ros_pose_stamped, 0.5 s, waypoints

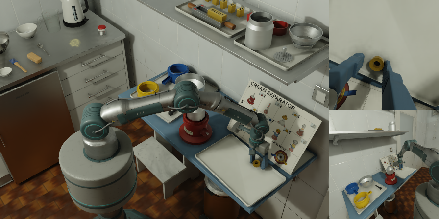R 687 -312 20, 0 0 -100, -34 94 0, 50. Base. Camera -201 -1200 1449, 32 67 -67, 89 -46 -4
pose: {position: {x: 0.6868, y: -0.3120, z: 0.0200}, orientation: {x: -0.171, y: 0.985, z: -0.001, w: 0.001}}
gripper: {position: 0.0502}
base: {forward: 0.0000, left: 0.0000, turn_left: 0.000}

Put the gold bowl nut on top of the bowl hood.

pose: {position: {x: 0.6877, y: -0.3123, z: 0.0156}, orientation: {x: -0.171, y: 0.985, z: 0.003, w: 0.004}}
gripper: {position: 0.0262}
base: {forward: 0.0001, left: -0.0001, turn_left: 0.000}
